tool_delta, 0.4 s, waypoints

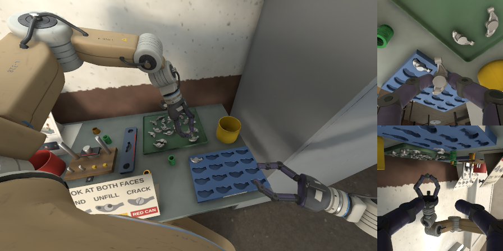R 215 398 169, -86 18 49, -50 0 -87, 39, tips 0 -28 146, 0 27 146. L 0 413 348, 34 92 -18, 53 -2 85, 15, tips 0 17 145, 0 -15 146. Base. Head 25 47. Camera 1347, 0 73 68, 100 0 0

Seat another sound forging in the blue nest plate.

R500500500500500500501t500499500i500500500 L451469484488468570485t500491497i500515494 B500500500 E499500
